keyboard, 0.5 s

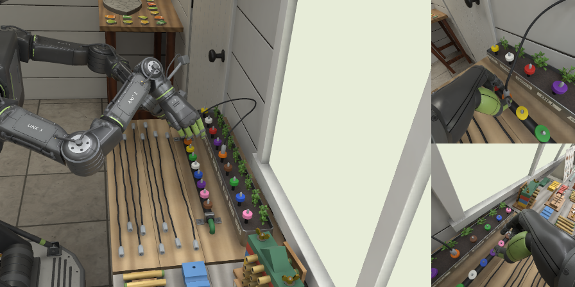R 9 708 1196, 37 88 30, 59 2 -81, 15, tips 15 26 124, 15 68 125, 6 44 74, -10 40 66, -21 40 59. L -26 863 1438, 45 89 -10, -20 -1 -98, 6, tips 20 -37 122, 15 -70 127, 6 -45 63, -10 -43 56, -22 -42 50. Base. Camera 936, 5 53 85, 100 -9 0

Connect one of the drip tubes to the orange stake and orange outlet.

R> x1 L> r1 w1 z9 thumb -4 3 1 index -1 7 -2 middle 0 1 9 ring 0 1 6 little 0 2 8
